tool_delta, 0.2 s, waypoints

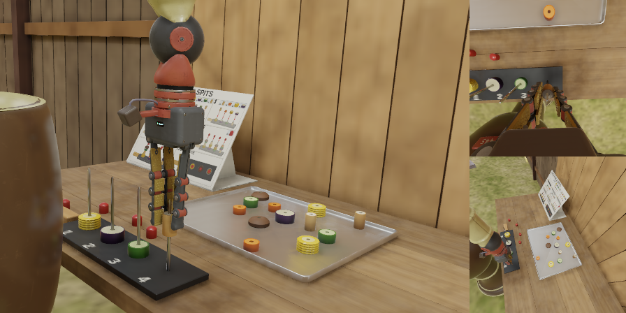R -91 258 726, -1 100 0, 72 1 -70, 23. Base. Camera 372, 1 21 98, 100 -5 0

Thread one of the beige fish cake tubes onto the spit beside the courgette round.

R500501535500501500490 B500500500
